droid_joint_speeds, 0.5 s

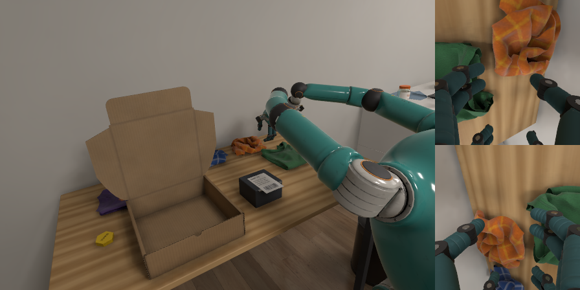R joints 124 48 -73 66 75 -78 -129, 747 -128 916, 48 -1 -87, -87 7 -48, 58, tips 0 -39 145, 12 37 147, -12 37 147. L joints 138 26 -98 44 -84 68 44, 749 -14 911, 48 -1 -88, 88 -8 48, 58, tips 0 38 145, 12 -37 147, -12 -37 147. Torso joints 323. Base. Camera -165 726 1362, 82 -42 -39, -49 -87 -9

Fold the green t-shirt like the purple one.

[0.02, 0.00, 0.01, 0.00, 0.01, -0.04, -0.01, 0.54, 0.000, 0.000, 0.000, 0.000, 0.000, 0.000, 0.000, 0.000, 0.000, 0.02, 0.02, 0.00, 0.03, 0.01, 0.02, 0.01, 0.54, 0.000, 0.000, 0.000, 0.000, 0.000, 0.000, 0.000, 0.000, 0.000, 0.000, 0.000, 0.000, 0.000]
